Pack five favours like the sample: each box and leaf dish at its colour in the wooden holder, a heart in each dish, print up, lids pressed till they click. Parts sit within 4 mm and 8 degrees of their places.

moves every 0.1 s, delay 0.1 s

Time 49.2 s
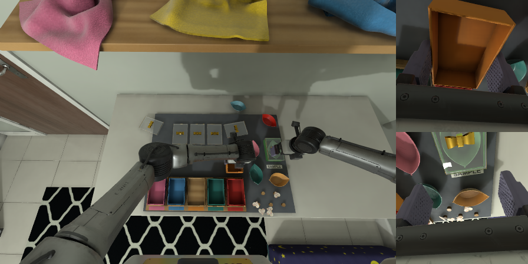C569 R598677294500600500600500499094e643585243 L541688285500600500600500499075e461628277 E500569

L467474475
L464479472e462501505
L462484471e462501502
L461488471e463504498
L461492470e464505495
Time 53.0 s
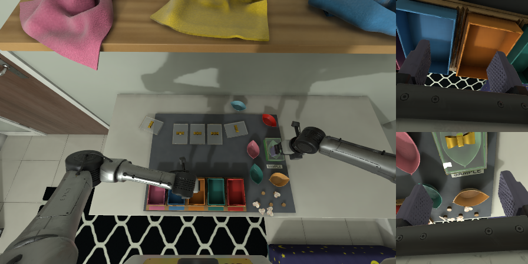C569 R598677294500600500600500499094e643585242 L485686259500600500600500499081e405629269 E500569

R486505488500499500460 L457489522
R477511481500499500460 L456488523e460469493
R471516477500499500460 L455488523e462468491
R468519475500499500460 L455489523e464470487
R468521474500499500460 L456489523e467471484
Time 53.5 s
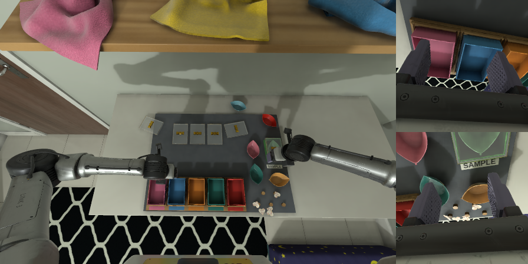C569 R589681286500600500600500501062e641589244 L461679272500600500600500498081e382613266 E500569

R469522474500498500465 L457489523e470472483
R472522477 L456489524e473474482
R478519482 L456489524e475475481
R485515487 L456489523e478475482
R493508494500499500500 L457490523
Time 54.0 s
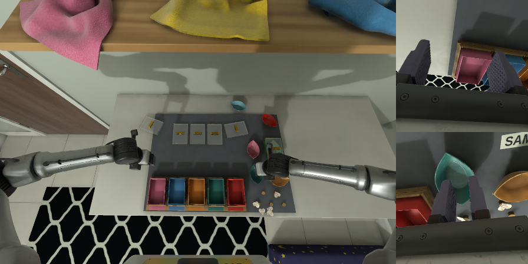C569 R572694273500600500600500503018e635601249 L435672286500600500600500499081e364595254 E500569

R498503498 L458490522
L465492519
L475495514
L487498507
hold
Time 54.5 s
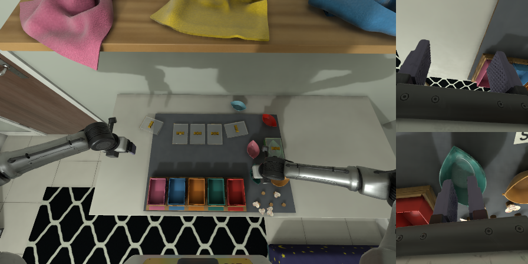C569 R571695272500600500600500504018e634602250 L416668296500600500600500498081e358589248 E500569

L500500500
hold
hold
R500505499
R501509498
R500509498499500500500
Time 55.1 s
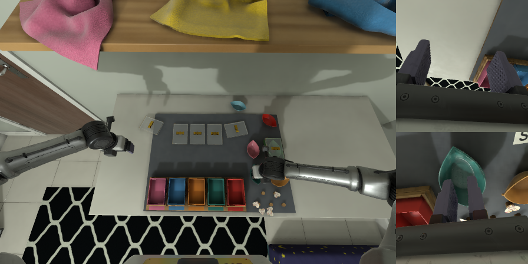C569 R571696272500600500600500504018e634603250 L416668296500600500600500499081e358589248 E500569

R500506500499500500513
R500503501
R500502500
hold
R500501500
